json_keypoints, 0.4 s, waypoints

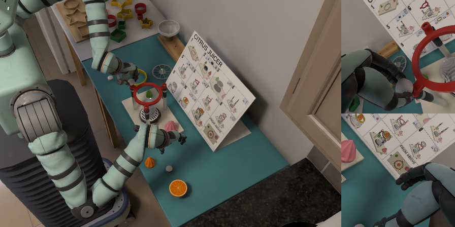R 393 -319 932, 1 0 -100, 99 10 1, 68, tips 13 -1 105, 18 79 105, 3 79 105. L 376 -13 999, 0 0 -100, -94 -34 0, 20, tips 12 -23 104, 18 -56 105, 3 -55 105. Base. Camera 93 -875 1999, 28 52 -81, 88 -48 -1
{"right": {"points": [391.6, -319.1, 1051.6, 348.7, -323.0, 931.2, 436.3, -314.0, 931.9], "thumb": [13.1, -1.4, 104.6], "index": [18.1, 79.3, 105.2], "middle": [3.2, 79.3, 105.0]}, "left": {"points": [376.1, -12.4, 1118.7, 357.6, -19.6, 998.7, 394.7, -6.0, 998.6], "thumb": [12.2, -23.4, 104.1], "index": [18.0, -55.5, 105.1], "middle": [3.2, -55.4, 105.0]}, "base": [0.0, 0.0, 0.000]}

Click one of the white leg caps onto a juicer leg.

{"right": {"points": [392.3, -317.8, 1051.7, 348.8, -322.4, 931.6, 436.6, -313.0, 931.9], "thumb": [13.1, -1.8, 104.5], "index": [18.1, 79.5, 105.2], "middle": [3.3, 79.2, 105.0]}, "left": {"points": [377.4, -11.4, 1118.3, 365.5, -16.1, 998.3, 389.3, -7.4, 998.3], "thumb": [13.4, -33.6, 101.6], "index": [17.4, -47.6, 103.1], "middle": [3.4, -52.6, 103.5]}}
